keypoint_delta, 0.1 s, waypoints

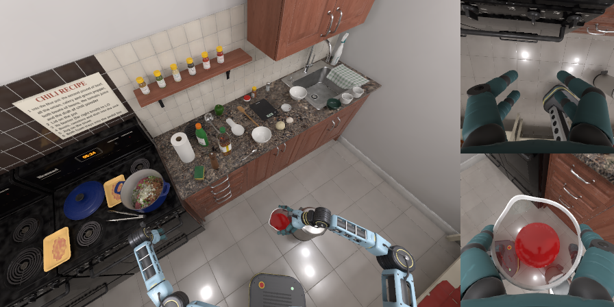R 203 1021 212, -63 77 12, 19 0 98, 112, tips 19 -67 129, 19 67 129, -19 60 132, -19 -62 132. L -467 1062 130, -6 99 8, 82 0 57, 57, tips 19 37 131, 19 -36 131, -19 -37 131, -19 37 131. Base. Camera 1186, -6 85 53, 100 7 0

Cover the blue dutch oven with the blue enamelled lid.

R500497498501501511500500493t498519505i502459505m502443498r502552501 L499500499505500503497500498t500500500i500500500m500500500r500500500 B483559482
